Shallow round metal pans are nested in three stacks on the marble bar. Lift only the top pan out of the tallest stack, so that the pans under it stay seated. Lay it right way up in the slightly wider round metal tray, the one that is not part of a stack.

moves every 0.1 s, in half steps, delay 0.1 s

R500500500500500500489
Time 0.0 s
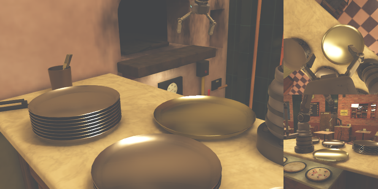C519 R541534490486594531599512508092

R491504500501498502500
R479510497502496504479
R458520497504492509500
R440528497507488514481
R428532494503488519500
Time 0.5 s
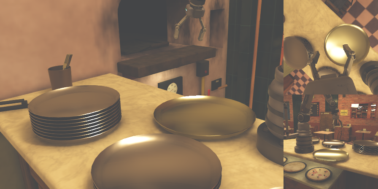C519 R533538490478592533597518515066

R425534493497488521482
R436530497496490520500
R456520497496494515500
R467514497495496512500
R471514496492496511500
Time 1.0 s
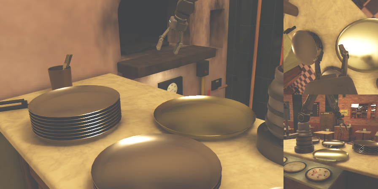C519 R518545488462588528592533521048

R472514498491494509500
R463518498490494512490
R446528496483494515500
R433534496479492517479
R430538495477492516500
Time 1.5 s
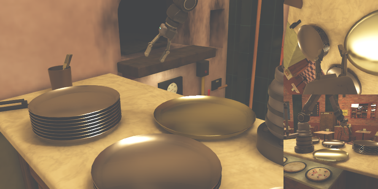C519 R507550487451586516587545521041

R431538492477492512479
R434540493477492507500
R438542493480492501500
R443544493485494496500
R450542494490496494500
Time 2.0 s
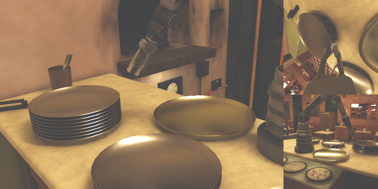C519 R488563485446584494582554517016

R462536497495498494500
R474528497497498495500
R484520499497500495500
R491510500
hold
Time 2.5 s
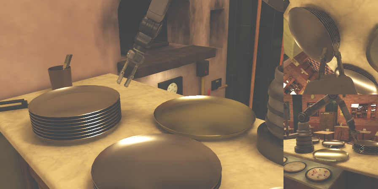C519 R481569484451586490585550516016

hold
hold
R496514497
R491528496
R487532496
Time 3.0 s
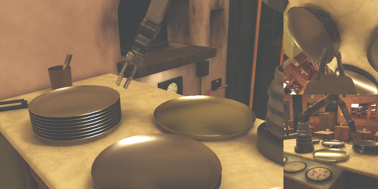C519 R480573484451586490585550516016

R485528496
R486522498
R491516500
R494510501
hold
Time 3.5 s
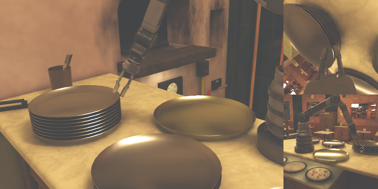C519 R477578483451586490585550516016

R500502500
R500500500502500499484
hold
R500500500500500500500
hold
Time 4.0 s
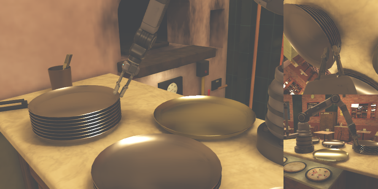C519 R477578484451587491585550516006

hold
hold
hold
hold
R499490498495508498500
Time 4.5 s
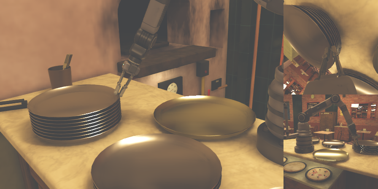C519 R477578484451586491585550515005

R501478497490516498500
R504470498492514497500
R509468500495510498500
R518472504497506499500
R526478507
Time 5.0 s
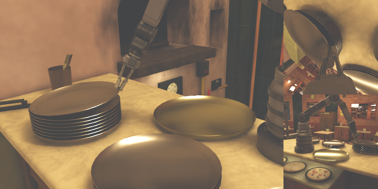C519 R479571484451587491587549503004

R532486506
R534492505
R530498505
R522504504
R512510501
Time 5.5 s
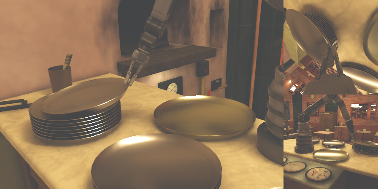C519 R487570485451587491587550503003

R503514501
R497514499
R496510500
R497506499
R497504499499500498510
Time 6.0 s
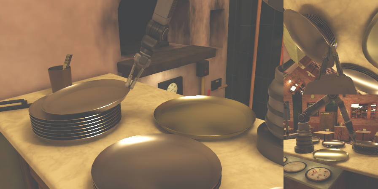C519 R487572485450586491587550503004

hold
R500502500500500500512
hold
hold
hold
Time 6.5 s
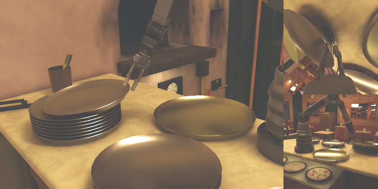C519 R487573485451587491587550503018

R496500493500498509500
R493502486499496516500
R495508489497496521500
R496510496496498522500
R496510500498500519500
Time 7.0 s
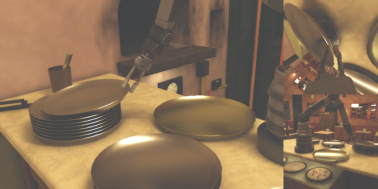C519 R485574483439578488579562504018

R496508500498500514500
R496504500
R498502501
R500502500
hold
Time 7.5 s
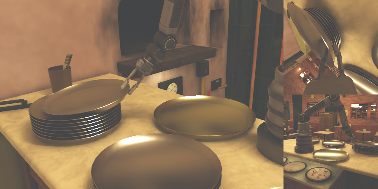C519 R485575483434574487575567503018

hold
R500500500500500500482
hold
hold
hold
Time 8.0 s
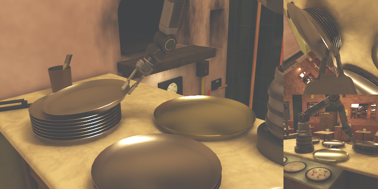C519 R485576483434574487575566503008

hold
hold
hold
hold
hold
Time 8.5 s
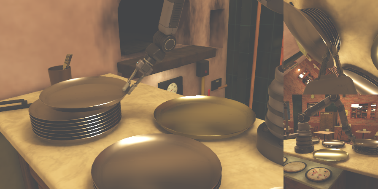C519 R485576483435575487575566503005

hold
hold
hold
R500496500
hold
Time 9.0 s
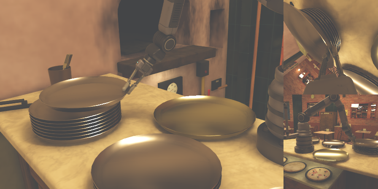C519 R485576483435575487575566503005

hold
hold
R508490503499498503500
R521482505499496503500
R541478511501492502500
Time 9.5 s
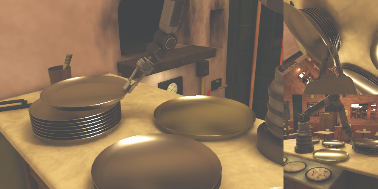C519 R486574483435575487575566504005

R561478514501490502500
R577482515499488503500
R586486515498486501500
R589490516498484501500
R589492516500484500500
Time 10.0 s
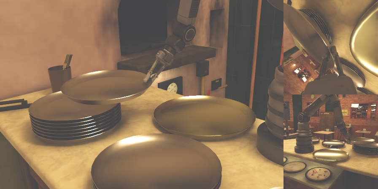C519 R505570487438576480575565512005

R591496517500486500500
R589498518498486501500
R589502516498484501500
R589504516498484501500
R590506515500484500500
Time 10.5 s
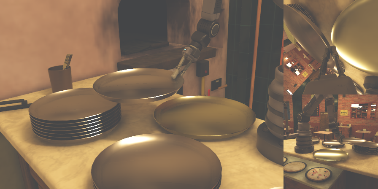C519 R532570492443577470573564524005

R590510515500484500500
R589514516498484501500
R587516517498486501500
R586520515498486501500
R586528515498484501500
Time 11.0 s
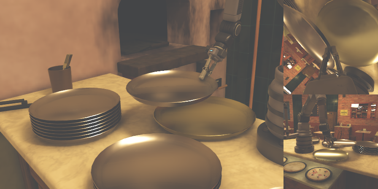C519 R556574496449577462570563534005

R580536516498484501500
R570542514498486501500
R555548512498486501500
R538550510498488501500
R521540507498492501500
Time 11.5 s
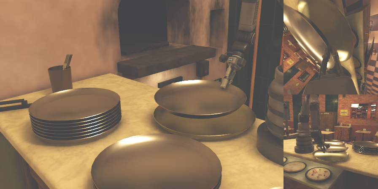C519 R573586500456578455565562543005

R509526504498496501500
hold
R500502500
hold
hold
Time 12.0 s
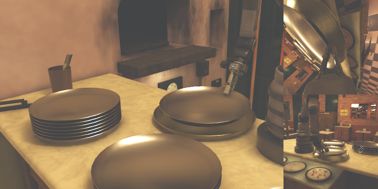C519 R575589500457578454565562545005

R498498501497500504500
hold
R500504500496502502500
R502512499496504500500
R504520498496504500500
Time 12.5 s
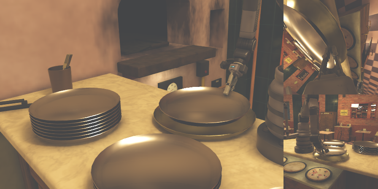C519 R575591501456577454565562543005

R502524499496504502500
R503522501
R503520501498502501500
R500514500
R500508500
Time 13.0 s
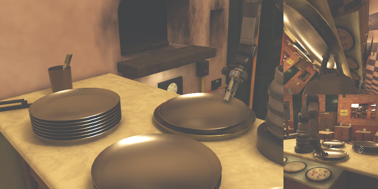C519 R575597500456577454567562541005

R500504500
hold
hold
hold
R499498498500500500510
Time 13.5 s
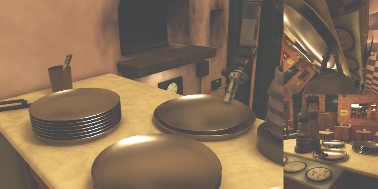C519 R575597500456577454567562541005

R497496499502500499508
R497494499504498496500
R497492499508498489500
R501488502511498486500
R505482506511498486500
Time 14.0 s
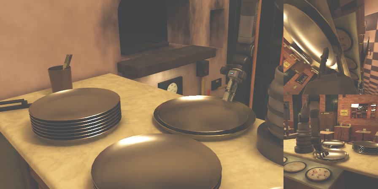C519 R575595500462583459571555545014

R508474512
R512466514500500500516
R516456519495500507500
R520448521492502511536
R522450522490502512500
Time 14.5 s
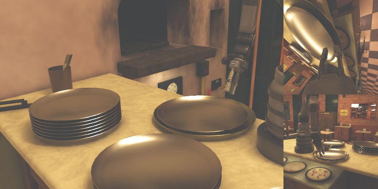C519 R578586504462583459571555545023

R523458520490502512538
R517470516492502511500
R512482510494500510500
hold
hold
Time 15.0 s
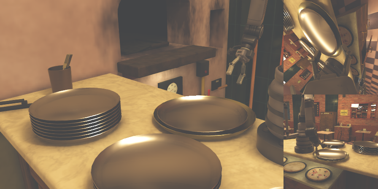C519 R582578508454576453565564540064

R500500500
hold
hold
hold
hold
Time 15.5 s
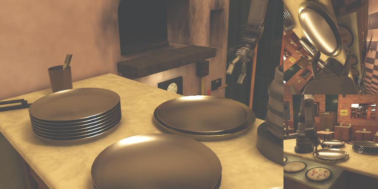C519 R582578508454576453565564540065

R497502499
hold
R500502500
hold
hold
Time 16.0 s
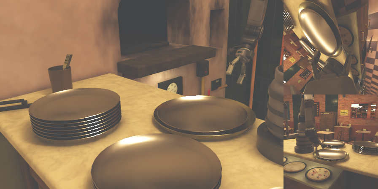C519 R582578508454576453565564540065

hold
hold
hold
hold
hold
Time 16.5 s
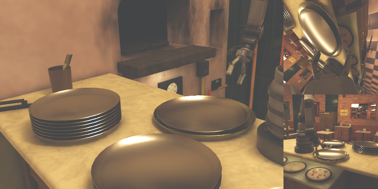C519 R582578508454576453565564540065

hold
hold
hold
hold
hold
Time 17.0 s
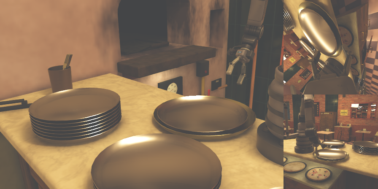C519 R582578508454576453565564540065

hold
hold
hold
hold
hold
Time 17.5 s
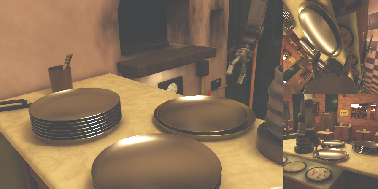C519 R582578508454576453565564540065

done
